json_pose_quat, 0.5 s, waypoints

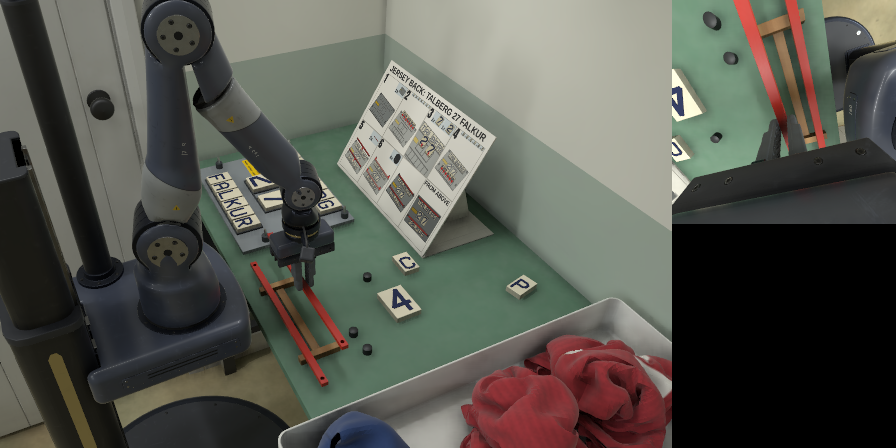R 283 -61 74, 0 0 -100, -100 2 0, 12. Base. Camera -82 -910 925, 36 70 -61, 89 -46 0
{"arm": {"position": [0.283, -0.061, 0.074], "rotation": [0.000, 0.701, -0.713, 0.001], "gripper": 0.012}, "base": [0.000, 0.000, 0.000]}

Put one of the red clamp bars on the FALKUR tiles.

{"arm": {"position": [0.289, 0.119, 0.080], "rotation": [-0.001, 0.702, -0.713, -0.001], "gripper": 0.007}}
